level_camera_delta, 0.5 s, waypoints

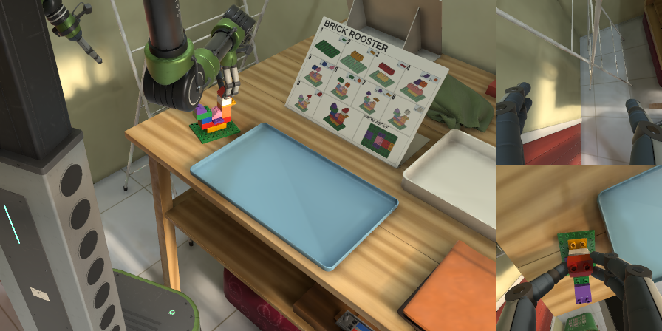R -39 819 1255, 2 100 -6, 49 -6 -87, 25, tips 0 -20 144, 12 22 146, -12 22 146. L -465 758 1408, 15 74 65, 57 47 -67, 126, tips 0 75 145, 12 -74 147, -12 -74 147. Base. Camera 951, 2 66 75, 100 -4 0

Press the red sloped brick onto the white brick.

R501506500501500500485t500523491i500477492m500478492 L500500500499501501500 B500500500
